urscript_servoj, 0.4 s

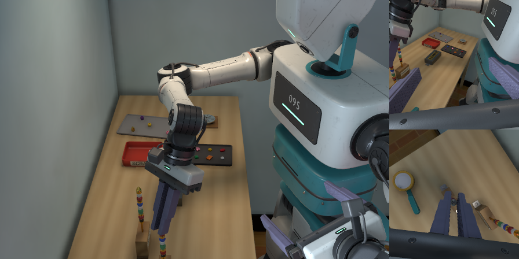R joints 85 6 -76 89 -112 91 52, 503 70 1024, 31 16 -94, 45 -89 0, 12. L joints 5 53 35 116 -40 104 -27, 279 258 1180, -6 -95 -32, -96 -4 29, 128. Torso joints 397. Base. Camera 677 799 1780, -28 -79 -55, -94 34 -1
servoj([1.4865, 0.1111, -1.3305, 1.5523, -1.9476, 1.5879, 0.9141]) # right
rq_move(231) # right
servoj([0.0939, 0.9323, 0.6040, 2.0164, -0.6936, 1.8070, -0.4651]) # left
rq_move(0) # left
set_torso([0.397])
set_base([0.000, 0.000, 0.0000])

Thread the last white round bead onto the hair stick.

rq_move(201) # right
set_base([0.000, 0.000, -0.0002])
